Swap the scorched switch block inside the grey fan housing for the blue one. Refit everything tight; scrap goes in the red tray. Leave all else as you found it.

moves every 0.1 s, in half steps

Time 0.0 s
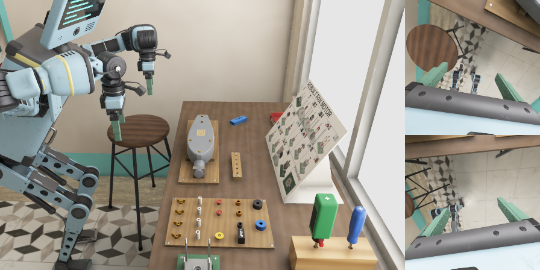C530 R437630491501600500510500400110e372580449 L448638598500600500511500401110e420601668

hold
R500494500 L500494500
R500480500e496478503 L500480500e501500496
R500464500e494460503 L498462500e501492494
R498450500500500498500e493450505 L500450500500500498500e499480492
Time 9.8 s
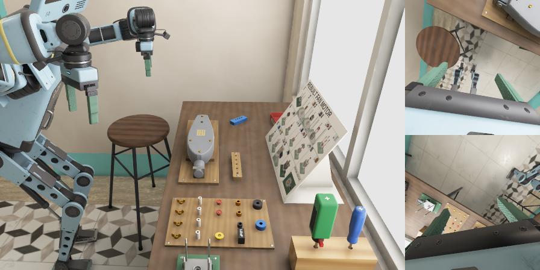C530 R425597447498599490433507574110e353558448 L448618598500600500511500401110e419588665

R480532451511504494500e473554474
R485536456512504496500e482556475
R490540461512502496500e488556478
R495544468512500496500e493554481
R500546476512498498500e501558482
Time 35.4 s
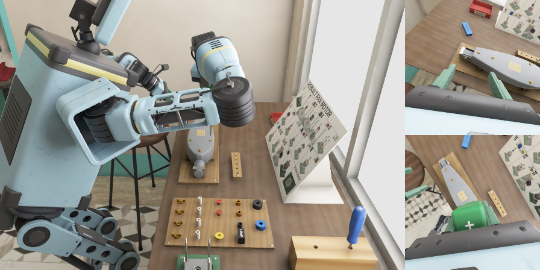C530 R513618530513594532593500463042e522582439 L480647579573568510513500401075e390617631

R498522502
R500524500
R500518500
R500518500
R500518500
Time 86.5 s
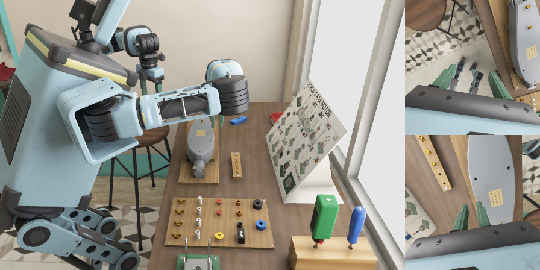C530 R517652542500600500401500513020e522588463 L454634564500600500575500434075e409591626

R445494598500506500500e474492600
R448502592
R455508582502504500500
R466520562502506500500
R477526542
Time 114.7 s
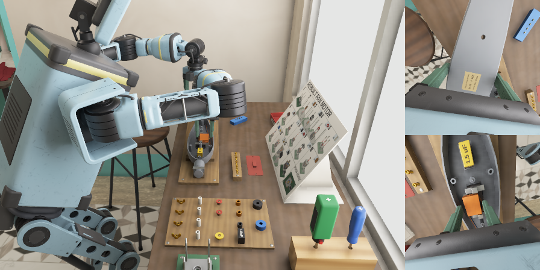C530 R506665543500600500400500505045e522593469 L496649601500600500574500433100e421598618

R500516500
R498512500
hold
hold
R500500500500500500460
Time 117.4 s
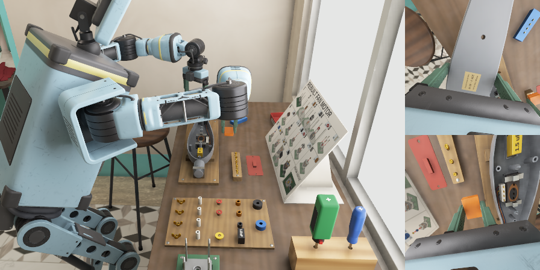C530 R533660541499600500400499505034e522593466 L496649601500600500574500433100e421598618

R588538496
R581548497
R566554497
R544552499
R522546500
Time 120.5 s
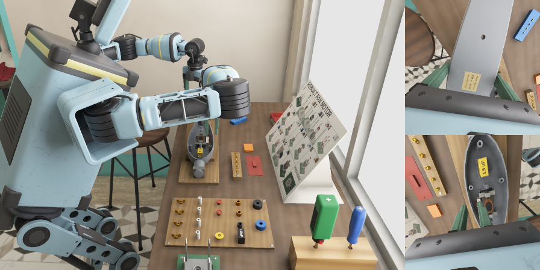C530 R511658535501600500400501505024e523589460 L496649601500600500574499433100e421598618

R438516492
R459512495
R473510496
R488506498
hold
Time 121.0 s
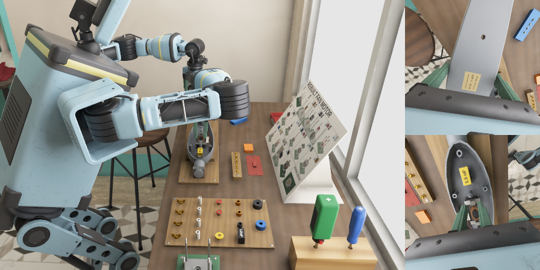C530 R502661534500600500400500505024e523590462 L496649601500600500574500433100e421598618

hold
R500510500
R500520500
R500524500
R500522502
R500518500
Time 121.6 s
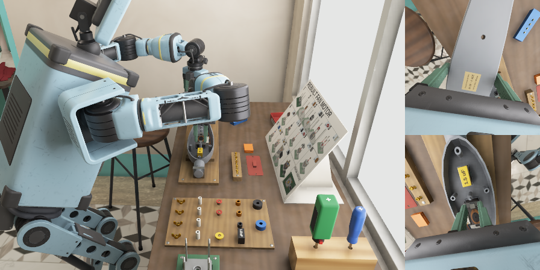C530 R502665534500600500400500505024e523593462 L496649601500600500574500433100e421598618

R500512500
hold
hold
R500500500500500500476
hold
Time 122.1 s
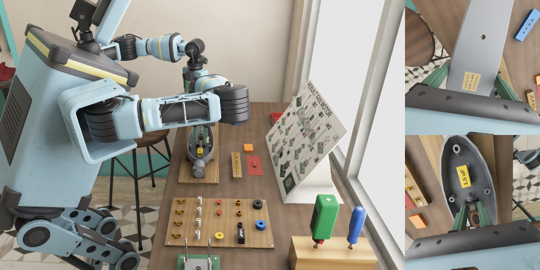C530 R503667534500600500400500505020e523594462 L496649601500600500574500433100e421598618

hold
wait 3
R500494500
R500490500
R500480500
R500470500
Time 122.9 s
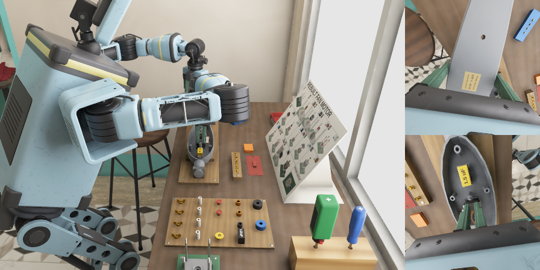C530 R503664535500600500400500505011e523593462 L497649601500600500574500433100e421598618

R500470498
R500476500
R500478500e498482500
R502476500
R514472502
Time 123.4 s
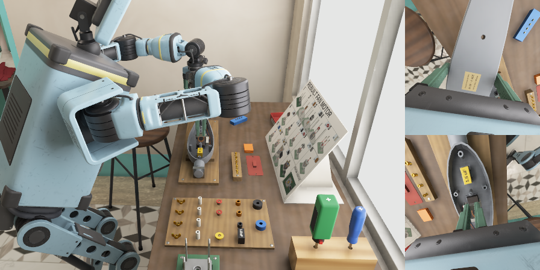C530 R503657534500600500400500505011e523589461 L496649601500600500574499433100e421598618

R535470502
R560480504
R578494507
R586516506
R582534507500500500500
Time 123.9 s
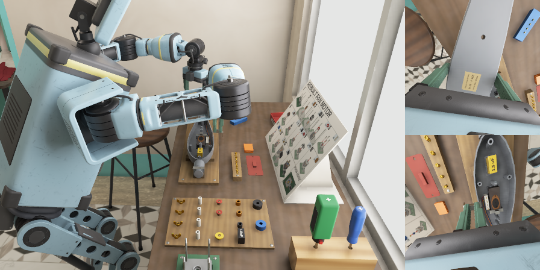C530 R521656536500600500400500505011e523589460 L496649601500600500574500433100e421598618

R566554505
R547562504
R527560502e500522510
R512548500e499516508
R504538501
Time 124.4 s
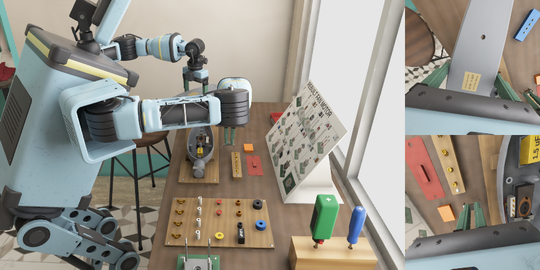C530 R531670537500600500400500505011e523596462 L496649601500600500574499433100e421598618

R500532500
R498520500
R500510500
R500504500
hold
hold
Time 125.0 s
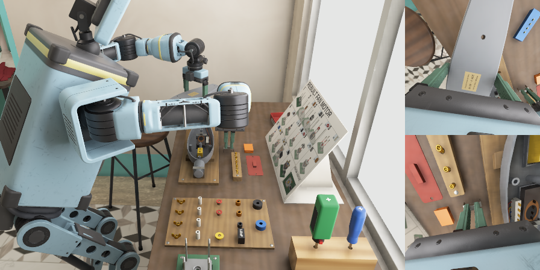C530 R530674537500600500400500505011e523599463 L496649601500600500574499433100e421598618

R500504498500500500513
R500502498
R500500500
hold
hold
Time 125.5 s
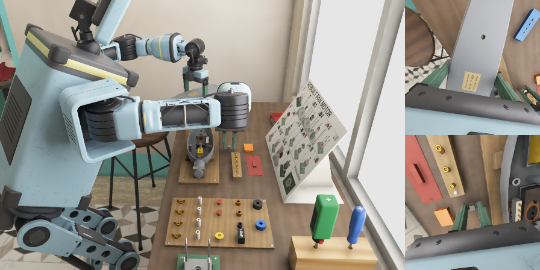C530 R530674537500600500400500505024e523599463 L496649601500600500574500433100e421598618

hold
R500488500
R498472500
R494454503
R485446509
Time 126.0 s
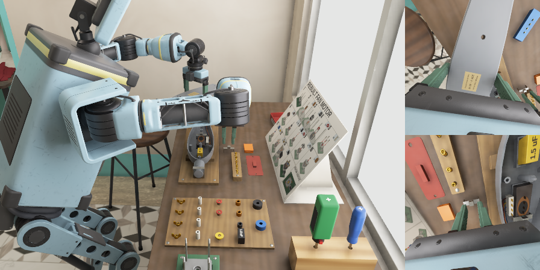C530 R530667537500600500400500505024e523596462 L496649601500600500574500433100e421598618

R461444523
R435450535
R420468544
R416488546
R428504540
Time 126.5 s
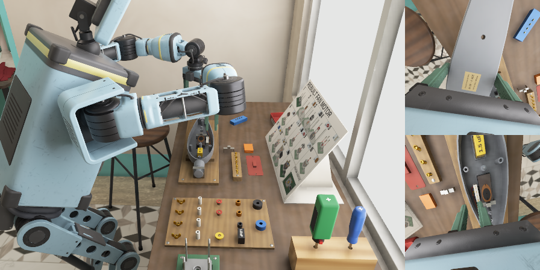C530 R511659547500600500400500505024e521591470 L496649601500600500574500433100e421598618

R442510532e488496538
R459510521
R474508512
R489506506
R496502503
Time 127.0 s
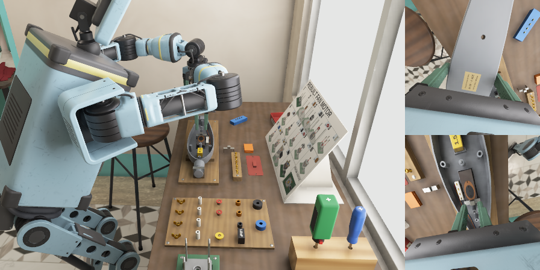C530 R503661551500600500400500505024e519591477 L496649601500600500574499433100e421598618

hold
hold
R500508500
R500518500
R500524498
R500522500
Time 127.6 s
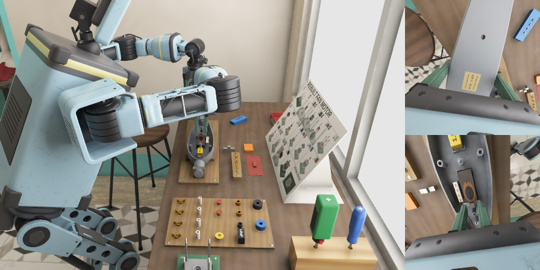C530 R503664551500600500400500505024e519593478 L496649601500600500574500433100e421598618

R500518500
R500512500
hold
R500502500
R500500500500500500476
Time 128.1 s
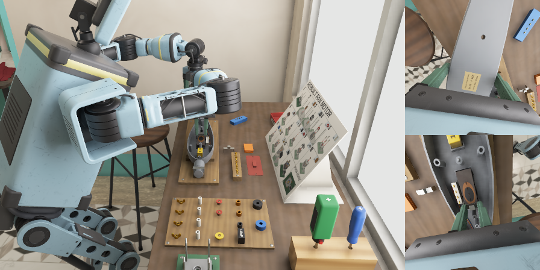C530 R503667551500600500400500505022e519595478 L496649601500600500574500433100e421598618

hold
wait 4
R500494500
R500488500
R500480500
R500470500
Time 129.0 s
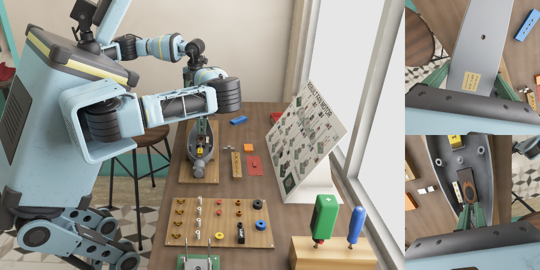C530 R503664552500600500400500505011e519594478 L497649601500600500574500433100e421598618

R500470498
R500478498
R500478500
R502476500
R516472499
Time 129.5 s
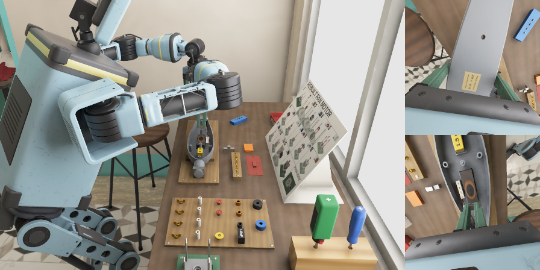C530 R504657551500600500400500505011e519590477 L496649601500600500574500433100e421598618

R534470498
R558480495
R578494493
R586516494
R580534495
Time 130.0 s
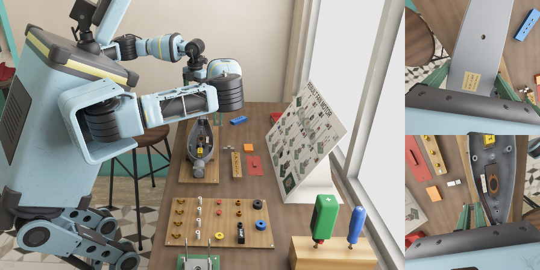C530 R522656550500600500400500505011e520591474 L496649601500600500574500433100e421598618

R566552493
R546560496
R526558498
R512550498e499520504
R502540500
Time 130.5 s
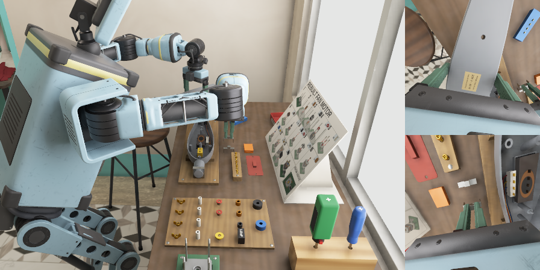C530 R531670549500600500400500505011e520599474 L496649601500600500574500433100e421598618

R498530500
R500520500
R502510500
R500504500
hold
hold
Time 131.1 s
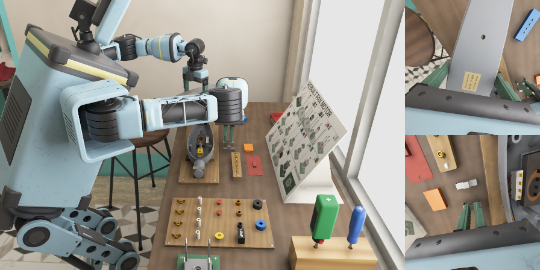C530 R531674549500600500400500505011e520601475 L496649601500600500574499433100e421598618

R500502500500500502513
hold
R500502500500500500500
hold
hold
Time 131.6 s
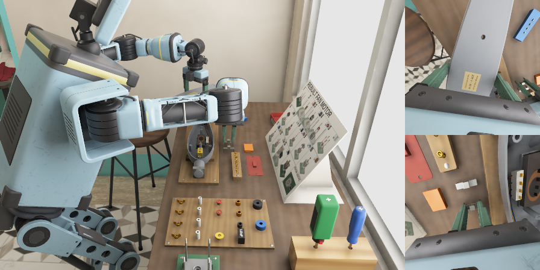C530 R531674549500600500400500505024e520601475 L496649601500600500574500433100e421598618

R500486500
R498472500500500500520
R493454495
R480442489
R456440477
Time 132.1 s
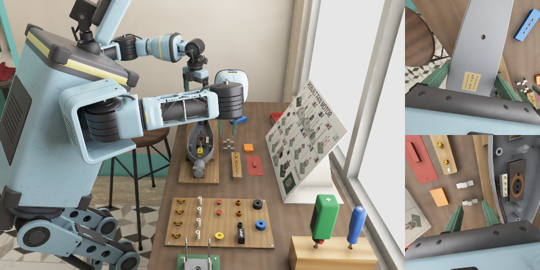C530 R528663548500600500400500505044e521596473 L496649601500600500574499433100e421598618

R431450463
R415472453
R411496452e506482463
R422514458
R440524469
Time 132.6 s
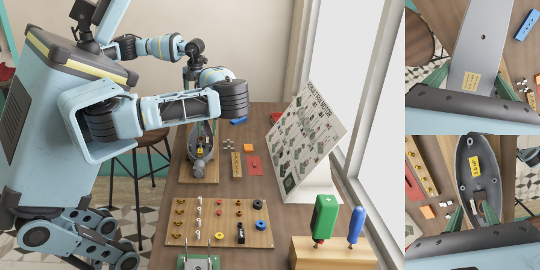C530 R507660536500600500400500505044e523590463 L496649601500600500574499433100e421598618

R460526478
R475520486
R487510494
hold
hold
hold
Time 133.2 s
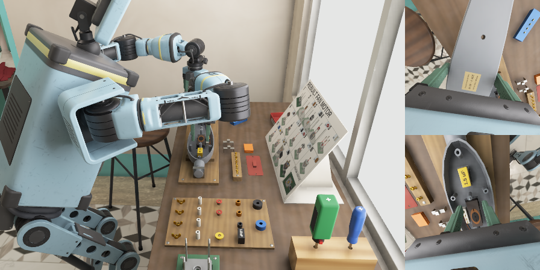C530 R502664534500600500400500505044e523592462 L496649601500600500574500433100e421598618

R502512500
R502522500
R500524500
R500522500
R500518500
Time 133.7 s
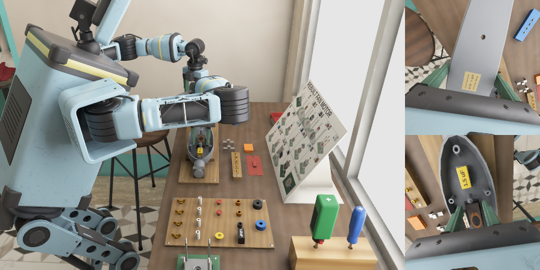C530 R502668534500600500400500505044e523595462 L496649601500600500574500433100e421598618

R500512500
hold
hold
R500500498500500498460
R500500498500500498460
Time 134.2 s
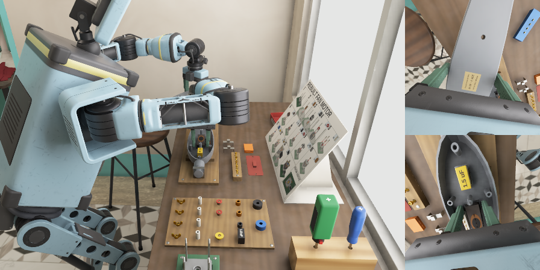C530 R502670534500600500400500505035e523596462 L496649601500600500574500433100e421598618

R500500500500500500465
hold
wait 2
R500496500
R500492500
R500484500
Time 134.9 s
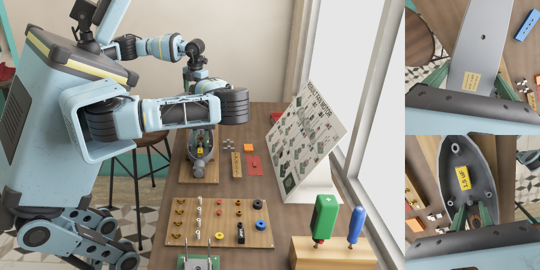C530 R503670534500600499400500505029e523596462 L497649601500600500574500433100e421598618

R500476500
R500476500
hold
hold
hold
hold
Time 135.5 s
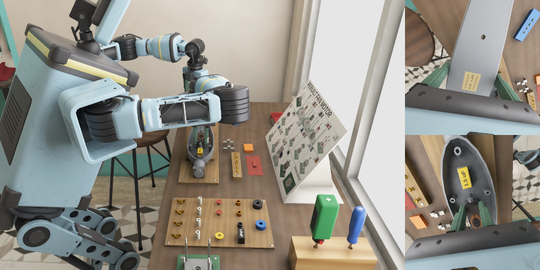C530 R503666534500600500400500505029e523594462 L497649601500600500574500433100e421598618

hold
R500494500
R500488500
R500478500
R502468500e499480496
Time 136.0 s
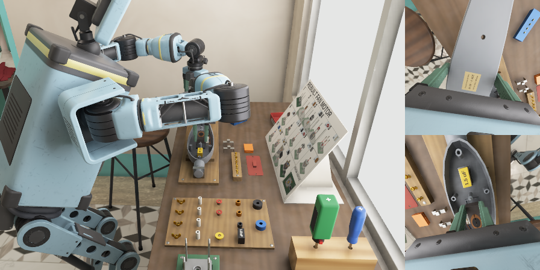C530 R503663534500600500400500505029e523593461 L496649601500600500574500433100e421598618

R507454491500504500500e499466484
R517442479500510500500e499464472
R533436456500514500500
R546440434500516500500
R558448420500516500500
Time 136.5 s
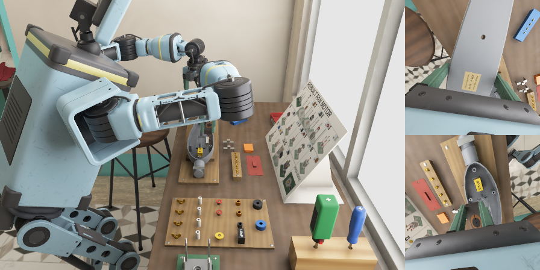C530 R511648523500600501401500516029e523585449 L496649601500600500574499433100e421598618

R559460413498514500500
R563468413498514500500
R563472413500514500500e481496412
R562474411500514500500
R564478410500512500500
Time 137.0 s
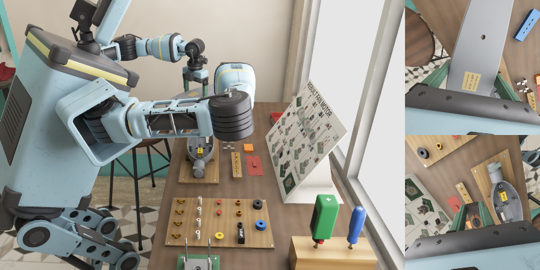C530 R528640499500600500404500528029e519584424 L496649601500600500574499433100e421598618

R564482410498512500500
R564482410498512500500
R564482410500512498500e472508442
R564484410500512498500e471506444
R564486410500514500500e474508456
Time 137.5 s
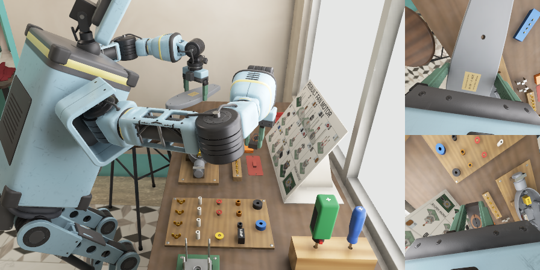C530 R545635474500600500408500539029e512587407 L496649601500600500574499433100e421598618

R564486410500514500500e478510463
R564484410498512500500e478508467
R563484415500512498500
R555486426500512498500
R543490440500510500500
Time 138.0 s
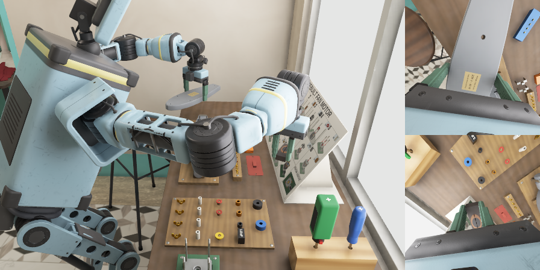C530 R561631452500600501413500549029e507589399 L496649601500600500574499433100e421598618

R530492459498506500500
R520496472
R508496489500502498500
R501498496
R500500500500500500500
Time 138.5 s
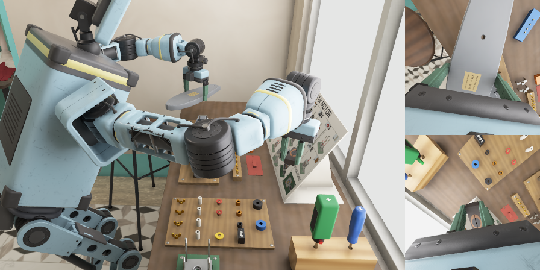C530 R565630447500600500414500552029e507590398 L496649601500600500574500433100e421598618

hold
B500500501
B502500507
B506500519
B510500533
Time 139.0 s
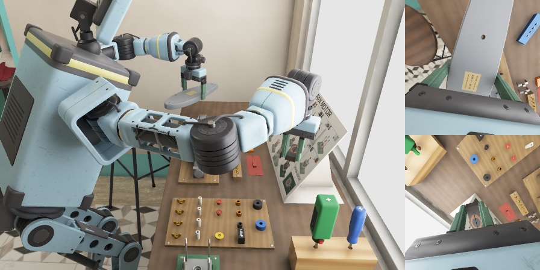C530 R568630454500600500412500548029e510590402 L493649605500600500576500435100e419598619

B514501545
B517502556
B519502564
B521502571
B522502575
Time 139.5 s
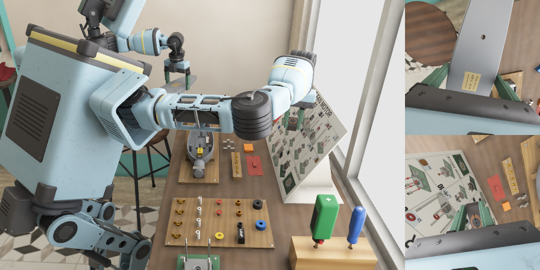C530 R579631503500600500404500527029e533590435 L472649633501600500589499455100e398598629

B523502576
B522502575
B521502570
L500498498500500502500 B519502564
L500498498 B516502555
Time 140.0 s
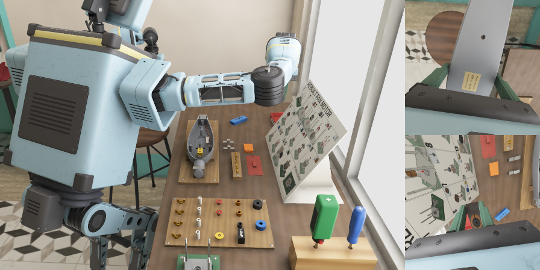C530 R577631559500600500400500501029e551590484 L440649657500600500598500479100e369598633

B513501544
B510501532
B506500518
R500498498
hold
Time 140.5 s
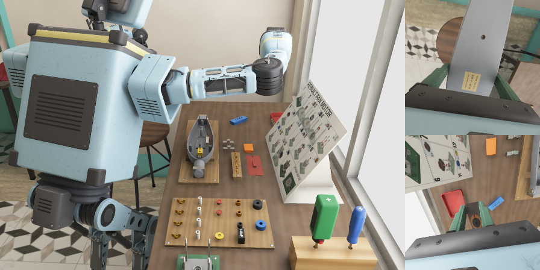C530 R574630576500600500400500493029e554590503 L429649663500600500599500487100e358598633

hold
hold
hold
R509512505
R518526509
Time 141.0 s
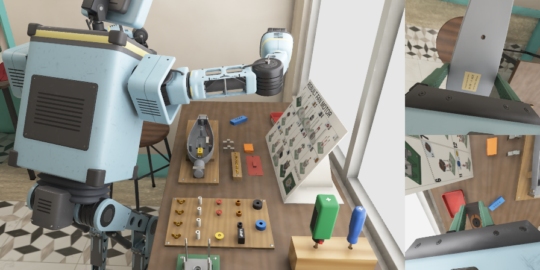C530 R575632576500600500400500493029e554590503 L429649662500600500599500487100e359598633

R527542516
R534554521
R543568525
R549576528
R552578530
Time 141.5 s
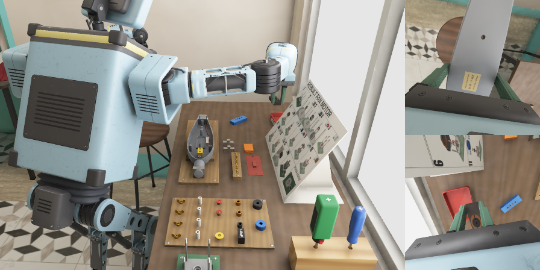C530 R586649583500600499400500493029e555593512 L429649662500600500599500487100e359598633

R549576528
R543566525
R534552521
R525536514
R516522510
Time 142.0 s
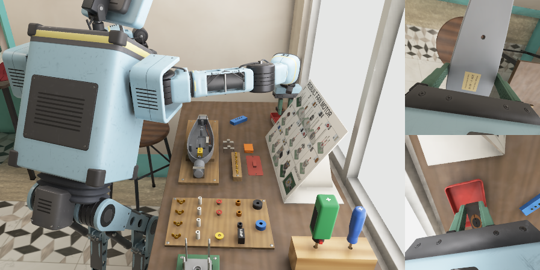C530 R595663589500600500400500493029e553598525 L430649662500600500599500487100e359598633

R507510505
hold
hold
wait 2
R503508495
R503516491500502500500
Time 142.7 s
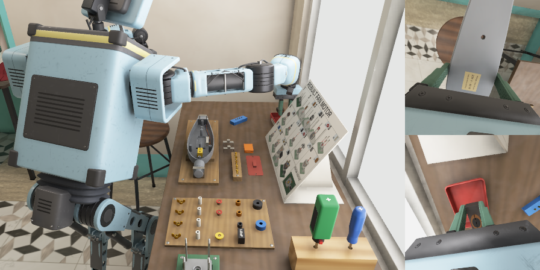C530 R596665589500600500400500493029e553599526 L429649662500600500599500487100e359598633

R503530491
R499540496
R500544500e498512511
R500540500e497510509
R500526500502500500500
